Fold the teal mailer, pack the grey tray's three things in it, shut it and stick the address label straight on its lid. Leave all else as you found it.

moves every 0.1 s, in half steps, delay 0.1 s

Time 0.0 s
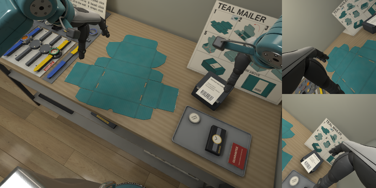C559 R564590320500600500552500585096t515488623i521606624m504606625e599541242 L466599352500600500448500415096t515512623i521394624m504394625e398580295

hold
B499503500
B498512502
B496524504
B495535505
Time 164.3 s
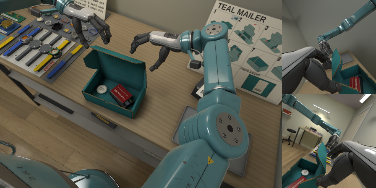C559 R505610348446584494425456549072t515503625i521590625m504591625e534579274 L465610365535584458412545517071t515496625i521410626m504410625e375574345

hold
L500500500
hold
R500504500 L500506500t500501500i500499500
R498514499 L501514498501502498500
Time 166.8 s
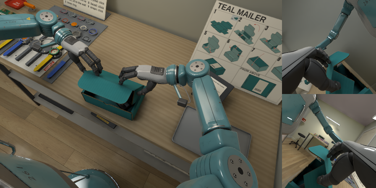C559 R496627330444583500420446525064t515506624i521585625m504585625e542592258 L459627346540583460426554540060t514492625i520415626m504418625e365586342

R502498501499498491500t500501500 L497498501506502508500t500502500i500497500m500497500
Rt500502500i500501500 Li500497500m500498500
Rt500501500
hold
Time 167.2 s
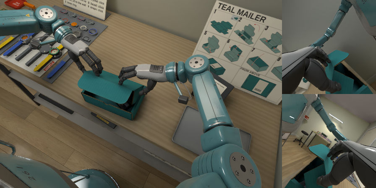C559 R496627330447585499417449524065t515506624i521587625m504586625e542591259 L458627346536585462425551542066t514494625i520412626m504415625e365584342

Ri500499500
R501498498t500502500m500499500 Li501499500
R504486489t501504500i500497500
R507474479499504496500t501509500i500494500m500497500 Li501500500
R504474470501514492500t501514500i500491500m500495500 Li500501500
R495478465502524488500t500499500i500501500m499500500
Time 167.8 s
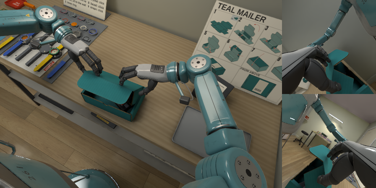C559 R497624328448586500417450525060t515510624i521584625m504585625e545590256 L458626346536585462425551542066t514494625i521410626m504415625e365584342

R488486462503532484500m500502500 L500502500i500502500
R483490462502534484500e539468425
R482494462502534484500t500496500m500501500 Li500502500
R482492462504534482500
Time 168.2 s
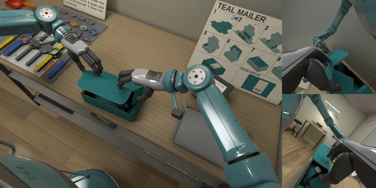C559 R495621321459591511419459542059t515510624i521584625m504585625e554585240 L458626346536585462425551542066t514494625i521411625m504415625e365585342

R482492462504534482500 Li500503500
R480492466503532484500
R471494473503530486500
R464496483502526488500 Li500503500
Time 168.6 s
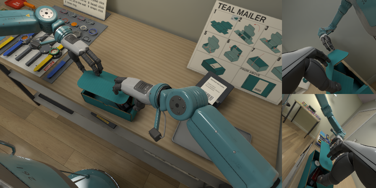C559 R491619313478595522428468562061t515509625i521585625m504585625e559576228 L458626346536585462425551542066t514494625i521411625m504415625e365585342

R451502508501518492500 Li499504501
R444510527 L500500500
R459520526 L494490500
R482526515 L487480500500498500500t500503500i500501500m500495500
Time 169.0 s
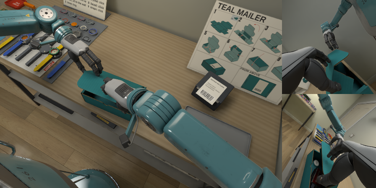C559 R481621315485596525434471569061t515509625i521585625m504585625e556579237 L458626346536585462425551542066t514494625i520412626m504415625e364584342

R496518505 L487470500503490503500t500508500i501492500m500488500
L491466501506480506500t501514500i501485500m500483500
R500504500 L498474506507472509500t501515498i501486499m500483500
L506484508507466509500i500490498
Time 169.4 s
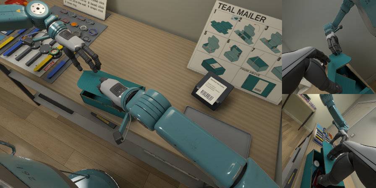C559 R480623316485596525434471569061t515509625i521585625m504585625e556581238 L456621346537587467421548537082t514502625i521405626m504405626e359580342

L512488508509464510500i500494499
L512490508509464510500
Rm501501501 L514492509509464512500
L514492509509466512500t500501500
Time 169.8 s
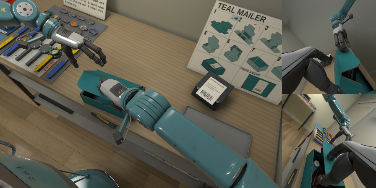C559 R480624316485596525434471569061t515509625i521585625m504585625e556581237 L458618348537591482410540518096t515511623i521394624m504394626e353573342

L513490507509470510500
L511492506508472507500
L512492502504476506500
L511494498502482505500
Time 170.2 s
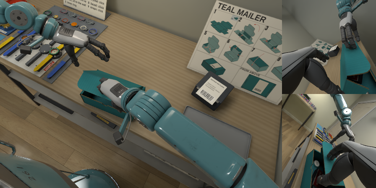C559 R480624316485596525434471569062t515508625i521585625m505586626e556581237 L461617351533594497405533497096t515513623i521396625m504394626e357551343

L506496502502484505500
L500494513504484506500e566404476
Rm499500500 L500494513505484504500e538450483
L503496510505484504500e520474490
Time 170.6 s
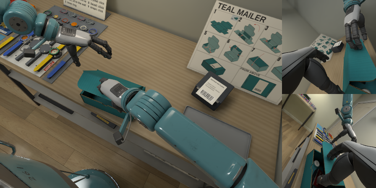C559 R480624316485596525434471569062t515508625i521585625m505586626e556581237 L462615351530595503405530487096t515513623i521396625m504394626e370531339

L506498506506482506500e520482492
L509498505506480508500e524480492
L509496505506478508500e529476489
L509494505506474508500e539472484
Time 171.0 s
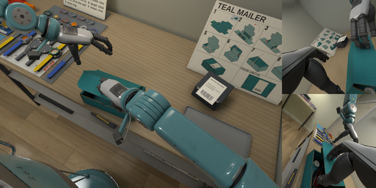C559 R480624316485596525434471569062t515508625i521585625m504586626e556581237 L463615353525596511407527475096t515513623i521396625m504394626e375527337

Rm500499500 L512494508507470511500e550468479
L511494506506476508500e542476483
Le518488491
L500500500
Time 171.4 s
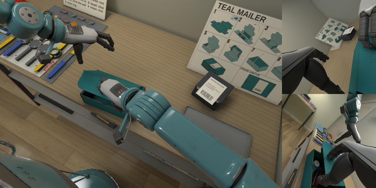C559 R480624316485596525434471569062t515508625i521585625m504586626e556581237 L465613355516597518411522460096t515513623i521396625m504394626e383522334

L499502502500500500500
hold
hold
Rm500500499
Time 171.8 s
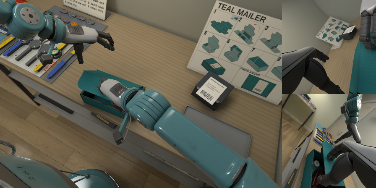C559 R480624316485596525434471569062t515508625i521585625m504585625e556581237 L465614355516597518411522460096t515513623i521396625m504394626e383522334

L502502501501500504500e510496497
L509506503501500515500e532488488
L516508503500504525500e552484480
L518512502498508529500e553488481
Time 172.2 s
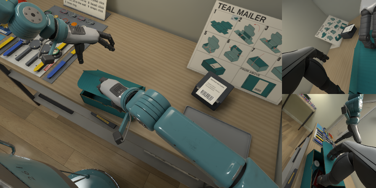C559 R480624316485596525434471569062t515508625i521585625m504585624e556581237 L465614355511598519410518460096t515513623i521396625m504394626e386521333

Rm500499501 L518512502498512529500e552498484
L516514502498514529500e550502486
L518514502496514528500e545512492
L518516502496514530500e525534513
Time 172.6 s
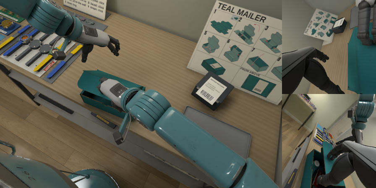C559 R480624316485596525434471569061t515508625i521585625m504585625e556581237 L469617356490598517405495468096t515513623i521396625m504394626e399521329

Rm501499501 L519520500497516533500e515558531
L517520500496518535500e516570533
L519520500496518535500e527576526
L519520500496518535500e539576516
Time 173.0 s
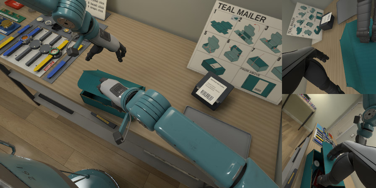C559 R480624316485596525434471569061t515508625i521585625m505584626e556581237 L472621356468593517406472480096t515513623i521396625m504394626e404535335

Rm500501500 L518520502496516535500e548570502
R500502500500500500500e499502502 L517528506498514531500e553572495
R500500500e501496503 L519546513498512525500e550584490
Re499494502 L516560516498508516500e539584492
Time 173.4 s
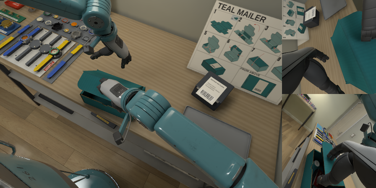C559 R480624316485596525434471569061t515508625i521585625m505585626e556581237 L475625357451585519413452490096t515513623i521396625m504394626e411547336

Rm499500499 L508570513e521580495
L503562510e507562498
L499544502e500540500
L499526496e497520501
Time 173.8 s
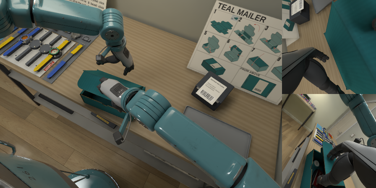C559 R480623316485596525434471569062t515508625i521585625m504585625e556580238 L477639359445581519417445494096t515513623i521396625m504394626e417565334

Le497508501
hold
hold
Rm501500501
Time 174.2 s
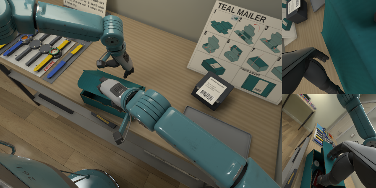C559 R480623316485596525434471569062t515508625i521585625m504586625e556580237 L477641359446581520416446494096t515513623i521396625m504394626e417566334

hold
hold
hold
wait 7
L496500494501502498500
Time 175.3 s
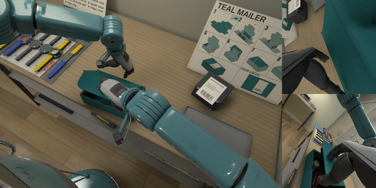C559 R480623316485596525434471569062t515508625i521585625m504585625e556580237 L477641359446581520416446494096t515513623i521396625m504394626e417566334

R498506499503500499500 L493502489
R492518497508500494500 L492502487499500497500
R488530498515502493500m499500500 L494502487499498496500
R487540500522502491500 L494502492
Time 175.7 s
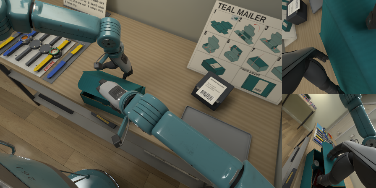C559 R479627316488594531434469568061t515508625i521585625m504585625e555584236 L475642356448583520415448494096t515513623i521396625m504394626e414564336

R490546505529500489500 L495502496499496497500
R498548512530500487500 L497502497499496497500
R504548518528500487500m500503501 L499502496499496497500i502498499
R507542517523500489500 L499502496
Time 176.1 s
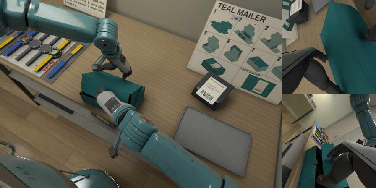C559 R478635318495586550431461560060t515508625i521585625m504583625e551596232 L475642356449584519414449491096t515513623i520395624m504394626e412564337

R507532515515502493500m500504501 L499502496498498499500
R507518511 Li503498499
R504508506
Li503497499
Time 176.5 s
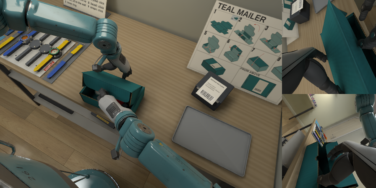C559 R479639320497583556430459558062t515508625i521585625m504586625e549600230 L475642355449584518414450490096t515513623i520396624m504394626e412564337

Li503497499
Li503497499
Rm499500501 Li503497499
Lt501499500
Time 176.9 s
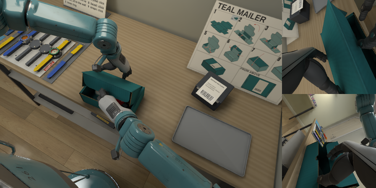C559 R479639320498583556430459558062t515508625i521585625m504587625e549600229 L475642356449584518414450490096t515513623i521395624m504394626e412564337

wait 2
Rm499500500
hold
Rm500499500
hold
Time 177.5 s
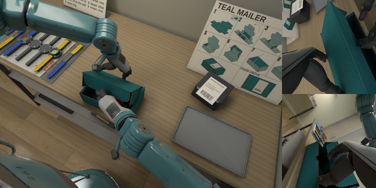C559 R479639320498583556430459558062t515508625i521585625m504586626e549600229 L474642355449584518414450490096t515512623i521394624m504394626e412564337

Lt501499500
hold
R500504500 L499502496499500497500t501498500
R496508499 L498506495499496491500t501497501
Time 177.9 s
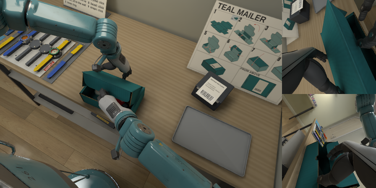C559 R479639320498583556430459558062t515508625i521585625m504585625e549600229 L474642355449584518414450490096t515512622i522394624m504394626e411564338

R493516495500502500500 L495508496500492483500t502495501i502499500
R491522490500504500500 L493512495500490475500t503496501
R488520485t500505500i500495500m500495500 L491516497500488470500
R490512486t500510500i500489500m500490500 L492520497501486466500t505496501i499500500
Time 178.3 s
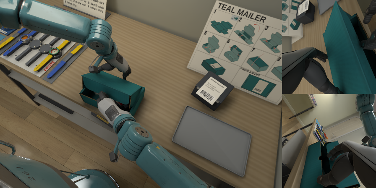C559 R477643318499583556431459559061t515508625i521585625m504584626e547604227 L474643355459590515409462484096t513511622i523393624m504394626e403563341

R495504485t500511500i500488500m500488500 L494522500501486466500e447506518
R500498483t500511500i500488500m499489500 L493522502501488466500t505497501i499501501
R499496478t500510500i500495500m500495500 L494518504504490472500
R499494478t500503500i500495500m500496500 L497512501503492480500i499501501
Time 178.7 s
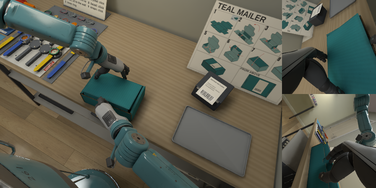C559 R476644315499583556431459559038t515519625i521573625m504572626e547605225 L474646355477596513405480476096t516511622i522393624m504394626e396564344

R504494476t500504500 L498500499
R517492470t500501500i500498500 L500482500499498497500t502496501
R535490459t500507498i500496499m500497499 L499464502499502502500t500487503i500507501m500505500
R559488446500502500500t500502500i500499500m500499500 L492446506497508503500t498484502i500513502m500511500
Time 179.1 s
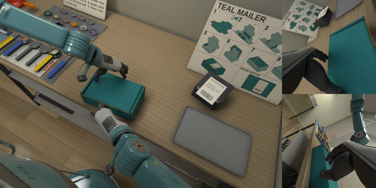C559 R479642308499583556431459559028t515525625i521568625m504568625e550601217 L473644355484598513405488473096t518508623i521395624m504394626e391564345

R568490450504506501500 L481450506495516502500t497484501i500515501m500511500
R563494471507514505500m500501500 L471468509494526498500i500512500m500511500e456478506
R553500495511522506500 L464486513494534492500t499492500i500510500m500512500e447494507
R546502514514530507500 L461492514493536489500t500492500i500511500m500512500
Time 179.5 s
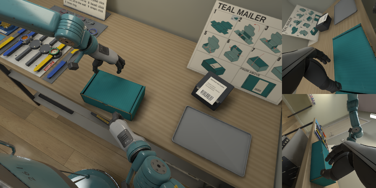C559 R492640300501581559436455562025t515526625i521567625m504567625e551594202 L469636356486598512402487487067t515491625i521412625m504407626e383559346

R543504523518532510500e466544465 L462492512493536489500t500491500i500512500m500512500
R541504523518534510500e458550468 L462492512493536491500t500492500i500511500m500512500
R541504523516534508500e449558470 L462494512494536492500t500492500i500512500m500512500
R540504525516534508500e440564473 L464494513494534492500t500491500i500511500m500513500
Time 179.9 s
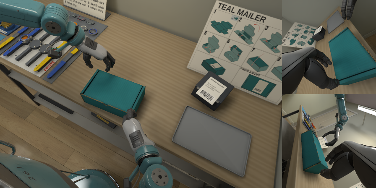C559 R502641305510574567455444569026t515526625i521567625m504567625e543605195 L461634359496599509401495514043t515482625i521425626m504422626e372564346

R540504525518532510500e434564477 L471496509496528494500t500491500i500506500m500507500
R542504525518534510500e428564483 L485498505498518495500t500495500i500504500m500506500
R540506525518534508500e423564490 L495500502t500498499i500503499m500502499
R540504525516534508500e416564498 Lt501491497i500507498m500505498
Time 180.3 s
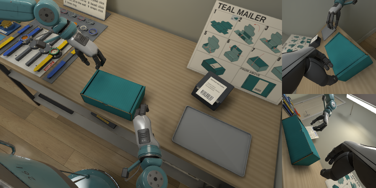C559 R511641311522566571477432570026t515526625i521567625m504567625e528618191 L457633360503600507405500531025t515474625i521434626m504433626e368567346

R540504525516532510500e411560505 Lt500498500i500501500m500502500
R540504525518532510500e408556514
R540504525518534508500 Li500497501
R538502526516534508500 L500500500
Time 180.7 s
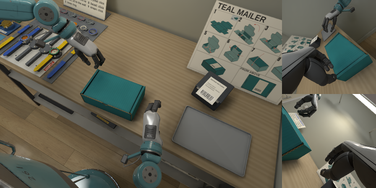C559 R519642315533560573496424565026t515526625i521567625m504567625e514627192 L456633360503600507405500531020t515470624i521436625m504435625e368568346

R538502526516534510500 Li500499500
R539504527516532510500e425530550
R539504527516532510500e461518552
R539502527518532510500e499510552
